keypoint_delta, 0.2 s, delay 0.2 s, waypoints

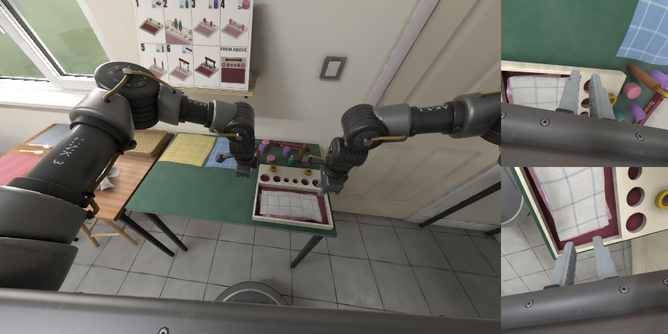R 255 509 340, 2 99 10, 15 -10 98, 24. L -16 527 435, 4 97 25, 15 -26 96, 14. Base. Head 3 49. Camera 1446, 0 75 66, 100 0 0

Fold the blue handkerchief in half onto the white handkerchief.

R501501498500500503500499503 L460521546501496512499500504 B499500500
